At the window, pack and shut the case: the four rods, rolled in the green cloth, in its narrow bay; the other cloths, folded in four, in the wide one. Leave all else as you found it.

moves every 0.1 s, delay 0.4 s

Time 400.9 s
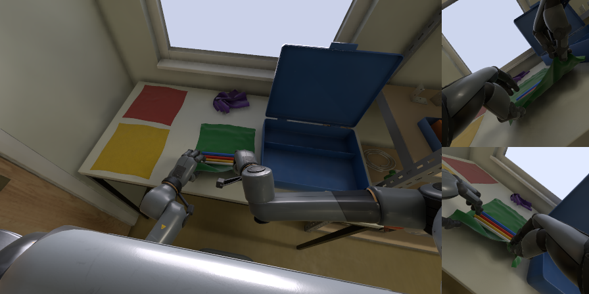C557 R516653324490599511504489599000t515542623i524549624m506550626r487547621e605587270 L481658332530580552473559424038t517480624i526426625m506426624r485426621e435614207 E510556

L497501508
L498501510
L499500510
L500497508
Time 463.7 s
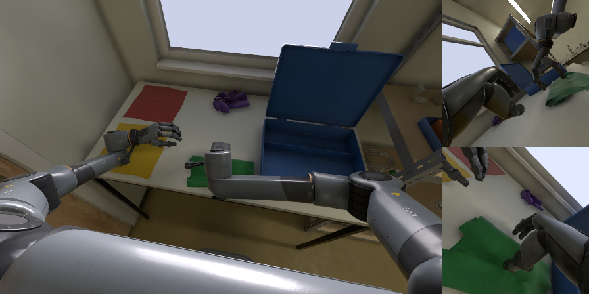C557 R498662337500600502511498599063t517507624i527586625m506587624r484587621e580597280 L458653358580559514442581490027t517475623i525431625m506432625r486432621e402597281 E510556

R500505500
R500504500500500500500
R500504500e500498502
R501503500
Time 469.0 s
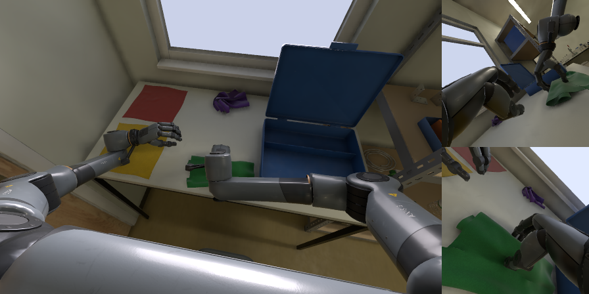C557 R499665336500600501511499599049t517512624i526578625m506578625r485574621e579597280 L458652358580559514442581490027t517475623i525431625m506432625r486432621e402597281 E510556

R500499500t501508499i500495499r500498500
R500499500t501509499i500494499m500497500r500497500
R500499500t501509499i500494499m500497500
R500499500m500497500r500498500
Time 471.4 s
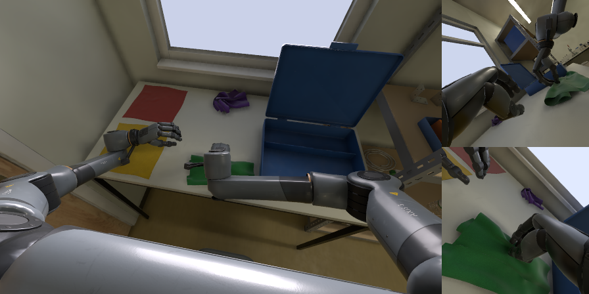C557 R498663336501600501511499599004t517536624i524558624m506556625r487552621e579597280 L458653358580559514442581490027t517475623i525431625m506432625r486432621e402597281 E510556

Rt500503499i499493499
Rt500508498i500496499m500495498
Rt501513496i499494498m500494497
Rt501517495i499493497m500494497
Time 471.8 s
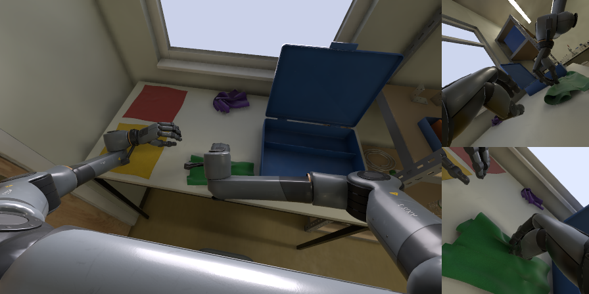C557 R498663336501600501511499599000t517538625i524555625m506552626r487548621e579597280 L458653358580559514442581490027t517475623i525431625m506432625r486432621e402597281 E510556

hold
hold
hold
hold
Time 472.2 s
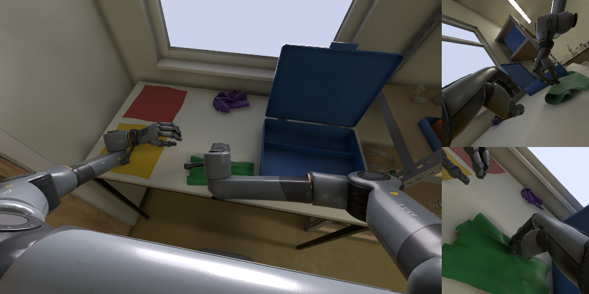C557 R498663336501600501511499599000t517537625i524553626m506551626r487548621e579597280 L458653358580559514442581490027t517475623i525431625m506432625r486432621e402597281 E510556

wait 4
R500500499
R500500498
R500501496
R499501495
R499501494
R499501495501500501500
R500501496
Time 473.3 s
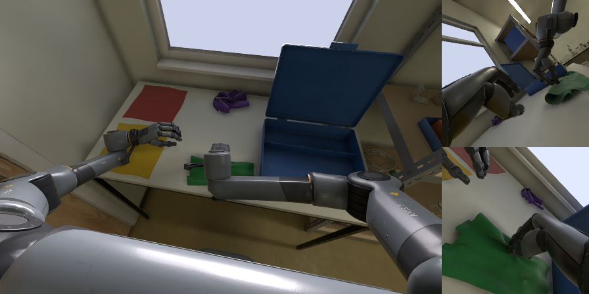C557 R498663336501600501511499599000t517538625i524553625m506552627r487548621e580597280 L458653358580559514442581490027t517475623i525431625m506432625r486432621e402597281 E510556

R500501497500500500500
hold
hold
hold
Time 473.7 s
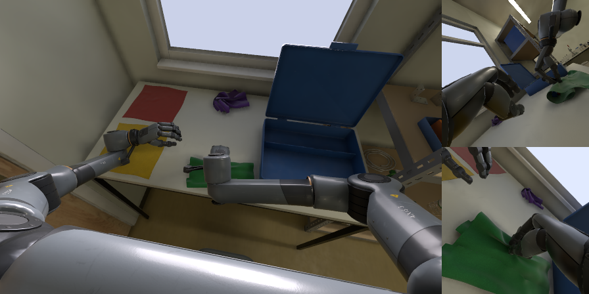C557 R498663334500600502511498599000t517538625i524553625m506552627r487548621e580597279 L458653358580559514442581490027t517475623i525431625m506432625r486432621e402597281 E510556

R500500500t501515495
Rt500505498i500502500m500504499r499510502
R500499500t500484500i501516501m500522501r498524502
Rt500473499i503531499m500532499r497533501
R500499501t500469499i503531499m500526499r497530498
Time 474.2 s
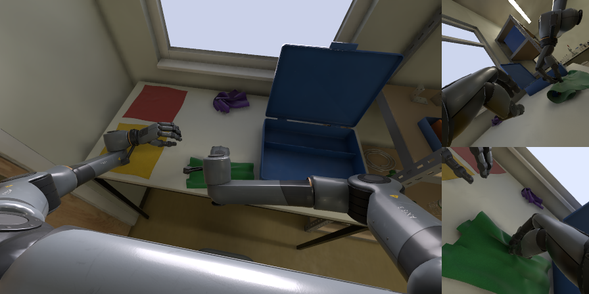C557 R498663333500600502511498599000t517538625i524553625m506552627r487548621e580598279 L458653358580559514442581490027t517475623i525431625m506432625r486432621e402597281 E510556

R500499501
R500499500i501508499m500509498
Rm500505499
Rr500501500
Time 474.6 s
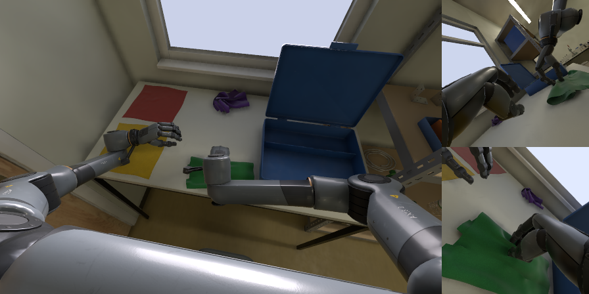C557 R498663333500600502511498599024t517527625i525567626m506569627r486568623e580598279 L458653358580559514442581490027t517475623i525431625m506432625r486432621e402597281 E510556

hold
Lt500503500i500497500m500497500r500497500
R500498500 L500499499500498501500t500509500i501492500m500491500r499491500
R500495500 L501499499499496503500t500514500i501487500m500486500r499488500
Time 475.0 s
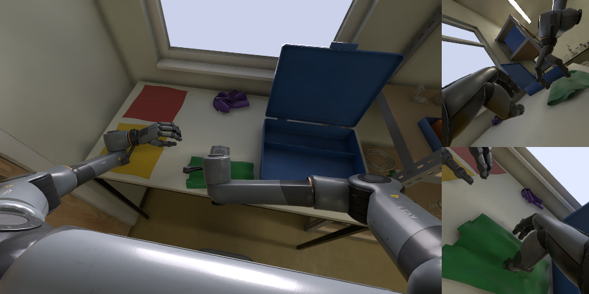C557 R498663333500600502511498599062t517507623i527587625m506585625r484586621e580598279 L458653358580559514442581490027t517475623i525431625m506432625r486432621e402597281 E510556

R501492500 L501498497499493505500t500516500i501485500m500484500r499487500
R502491500 L501497496499491506500i501489500r499489500
R504489500 L502496495498489508500
R505488499 L503496495498487509500
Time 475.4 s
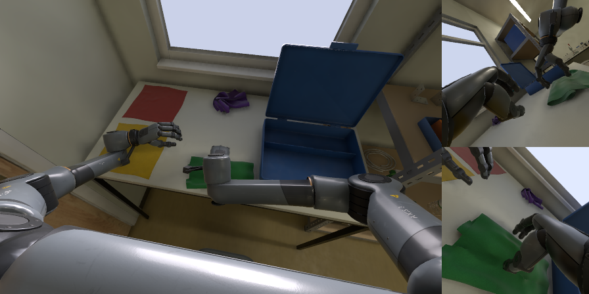C557 R498662333500600502511498599064t517507623i527587625m506587624r484587621e580597279 L458652358579560515441580489037t517480623i526427625m506427625r485426621e401596280 E510556

R507490499 L504496494497486509500
R510492498e511493500 L505497494497487508500
R512494498 L505497494496487508500
R513497498500499501500 L505498494495487508500
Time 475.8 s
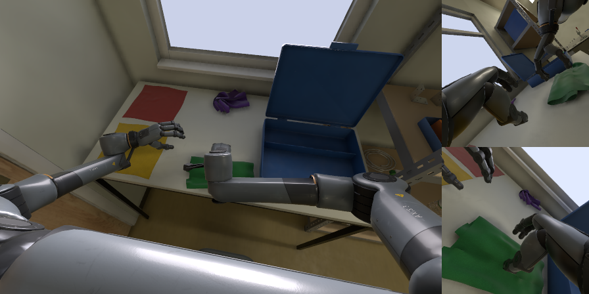C557 R499658333500600502511498599064t517507623i527587625m506587624r484587621e582597279 L458652357569568524436573477063t517493623i527414625m506413625r484414621e394593272 E510556

R513498498 L505499493495487508500
R514498498 L506499492494487508500
R513498498 L507499491494487507500
R513499499 L508500491493487507500
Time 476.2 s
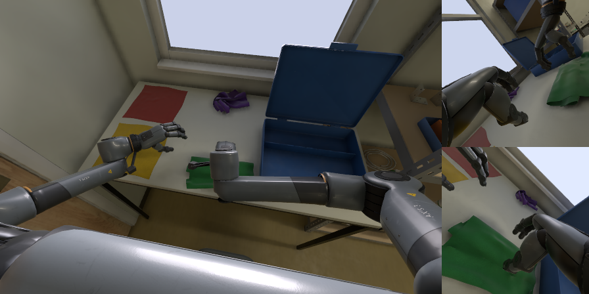C557 R503655332500600502511498599064t517507623i527587625m506587624r484587621e586594279 L460651354554578532433563460064t517493623i527413625m506413625r484413621e387589262 E510556

R513499499500501501500 L509501491493487507500
R514499498 L510501490493487507500
R514499498 L510501490493487506500
R514499498e512493496 L510501490492487506500
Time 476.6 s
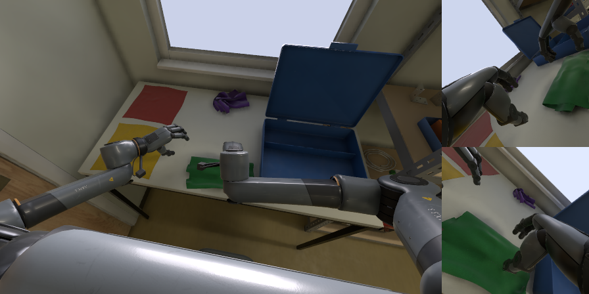C557 R509654332499600502510498599064t517507623i527587625m506587624r484587621e592593276 L462651351538586533436551442064t517493623i527413625m506413625r484413621e385588254 E510556

R513500498 L510501491491488506500
R513501499 L510501492491488506500
R513502500500500499500 L509502492491487505500
R512503499500500498500 L508503493491487505500
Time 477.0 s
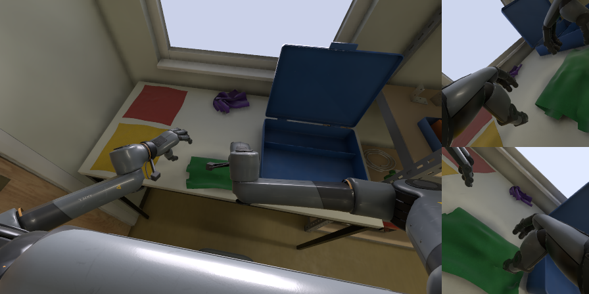C557 R514654331498600502511498599064t517507623i527587625m506587624r484587621e597592273 L465652347525592530444539427064t517493623i527413625m506413625r484413621e386590250 E510556

R512504498499500497500 L507503495491488504500
R512505499499500497500 L506505496490489504500
R511505500500500497500 L505506496490490503500
R509505500500500497500 L504506497492491503500
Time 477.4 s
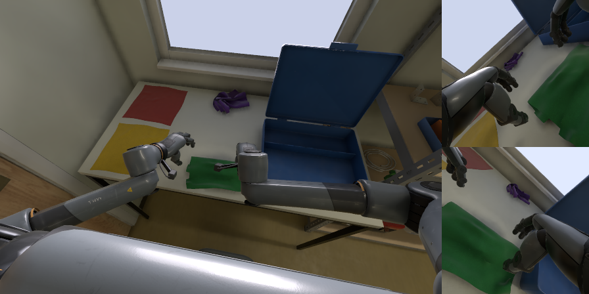C557 R520654330499600502511498599064t517507623i527587625m506587624r484587621e601590271 L469653342511597519458522412064t517493623i527413625m506413625r484413621e388593251 E510556

R507504499 L502505499494493502500
R504502499500500499500 L501503499496495501500
R502501500 L501501499498497501500
hold
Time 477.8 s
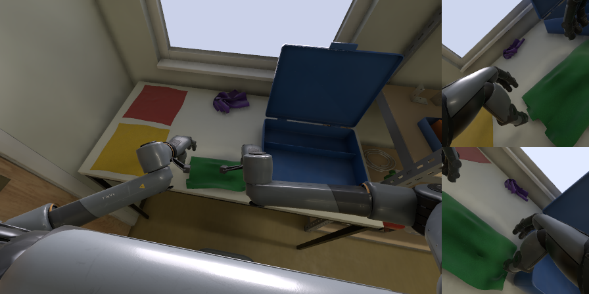C557 R526656330504600501511498599064t517507623i527587625m506587624r484587621e603589270 L471655340504600506473507404064t517493623i527413625m506413625r484413621e392598256 E510556

R500500500
hold
Rt500504500i500497500m500497500r500497500 Lt500495500i500503500m500503500r500503500
R500500499t500510500i499491500m500492500r501492500 L500501499t500490500i499508500m500508500r501508500
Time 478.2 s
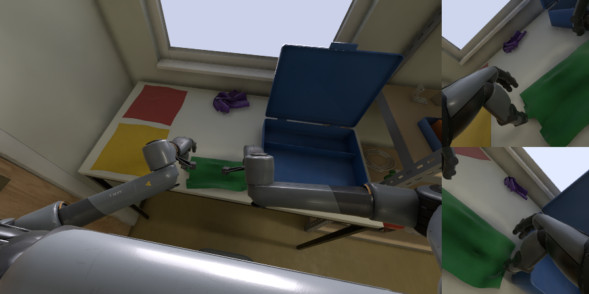C557 R527657330505600501511498599064t517507623i527587625m506587624r484587621e604589269 L471656340502600501479502402064t517493623i527413625m506413625r484413621e395601258 E510556

R499501498t500513500i499487500m500488500r501488500 L500501498500499500500t500487500i499512500m500512500r501512500
R499502498t500512500i499488500m500488500r501488500 L500502497501497499500t500488500i499512500m500512500r501512500
R499502497501500500500t500510500i499488500m500488500r501488500 L500502496501496499500t500490500i499512500m500512500r501511500
R499503496t501500500i500499500m500499500r500494500 L500503495501495500500t500499500i500502500m500501500r500505500
R499503495501500500500t501508498i500495499m500498499r500496500 L501503494501495500500t500491498i500506499m500503499r500504500
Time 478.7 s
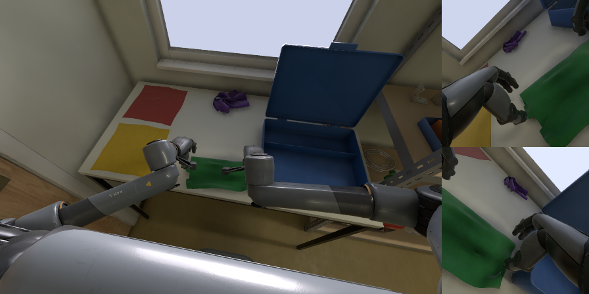C557 R527657330505600501511498599057t517510623i527584625m506584625r484584621e604589269 L471656340502600502479502402057t517489624i527416625m506416625r484416621e395601258 E510556

R499504496502500500500t500501500i500498500m500498500e501500500 L501504494501495499500t500499500i500502500m500503500
R499504496t499503500m500496500 L501503494502495499500t500497500m500504500
R499503496501500500500i500500501m500500501 L500504494502495500500t500494499i500504499m500502500
R499503495501500501500t501512498i499494499m500497499 L501503494501495500500t500500501i500501500m500501500
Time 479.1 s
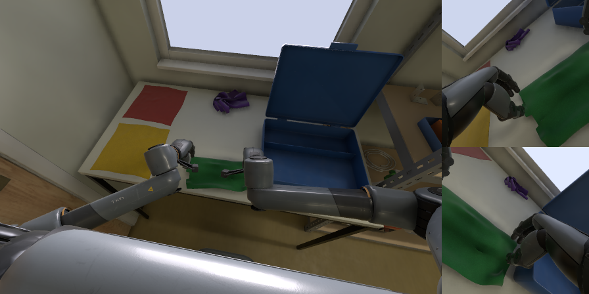C557 R527658328505600502511497599034t517521623i526571625m506572625r485570621e604590268 L471658338503600503485503401033t517478624i526429625m506428625r485430621e396603255 E510556

R499504495502500501500t500501500i500499500m500499500 L501504494501494499500t500496499i500503499m500502499
R499503496t501508499i500494499m500496499 L501503495501495499500t500503501i500498501m500500501
R499502498t499495501i500502500m500500501 L500502497501497500500
Lm500499501
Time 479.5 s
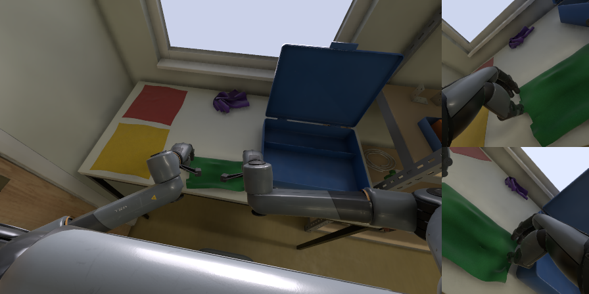C557 R526660327505600504511495599028t517525623i526569625m506569625r485569621e604590268 L472659335503600506493506400023t517472623i525433624m506432624r485431621e398605251 E510556

R500500500
hold
hold
hold
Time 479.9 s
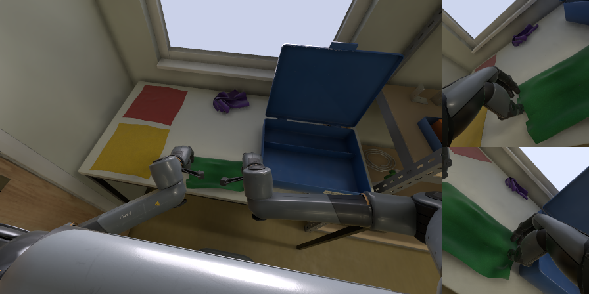C557 R526661325504600506511494599020t517529623i525565624m506567624r485569621e604591267 L472660334504600507499507400025t517474623i525432625m506432625r485431621e400607248 E510556

R500503500 L500502499
R499506499 L500505498
R499507499 L501507498e500499501
R500506499 L501506498
R500506499 L501505498
R500505499 L500505497
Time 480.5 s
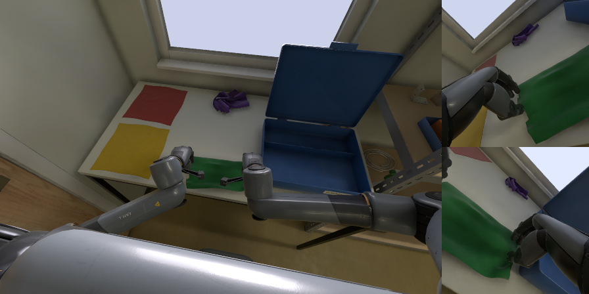C557 R526661325504600506511494599025t516526623i525567624m506568625r485569621e604592267 L472660334504600507499507400026t517474624i525432625m506432625r485431621e400607248 E510556

R500504499501500500500 L500504498
L500503499
R500501500
hold
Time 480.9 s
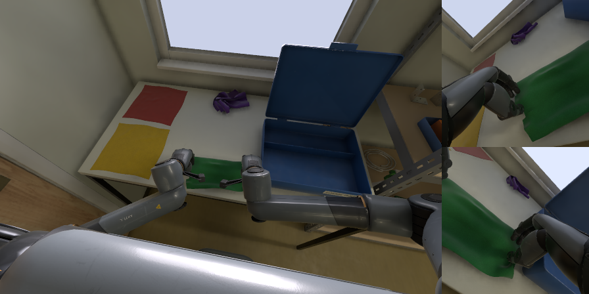C557 R526664325504600506511494599025t516526623i525567624m506568625r485569621e603593266 L472663333504600507499507400026t517474624i525432625m506432625r485431621e400607248 E510556

hold
hold
hold
R500501500 L500501500
